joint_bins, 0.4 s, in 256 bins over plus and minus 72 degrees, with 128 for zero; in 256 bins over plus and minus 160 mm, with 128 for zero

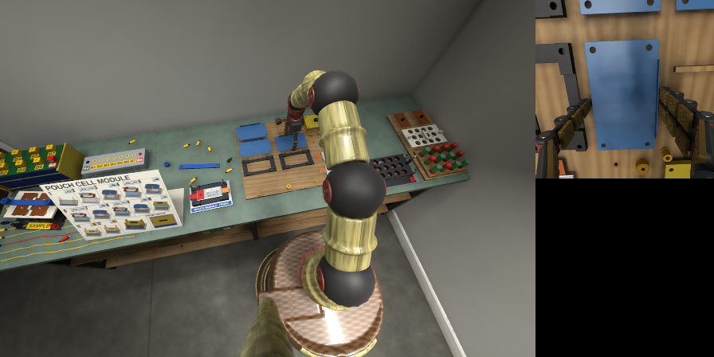R joints 1 43 27 69 0 40 83, 716 -7 33, 0 0 -100, 99 11 0, 101. Torso joints 272. Camera 44 186 942, 44 -4 -89, -9 -100 0

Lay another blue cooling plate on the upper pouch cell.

128 128 128 128 128 128 128 171 128
